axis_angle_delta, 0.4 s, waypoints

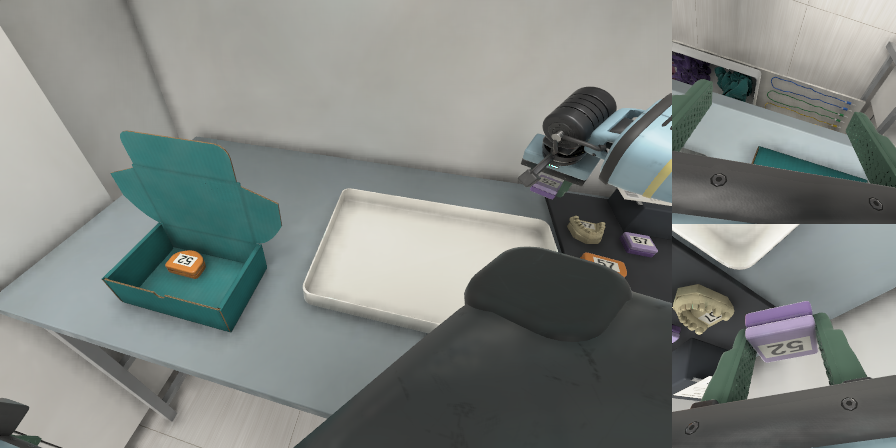R 314 -734 971, 6 -49 -87, 99 15 -1, 48. L 362 133 986, 1 -25 -97, 77 62 -15, 110. Base. Head -37 44. Camera 156 -49 1365, 58 -43 -69, -60 -80 0

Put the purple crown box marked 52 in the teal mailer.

right position: 3.5 14.5 2.6; rotation: 0.10 0.04 0.99 7.0; gripper: 4.3
left position: 0.0 0.0 -0.1
head: 0.1 0.0
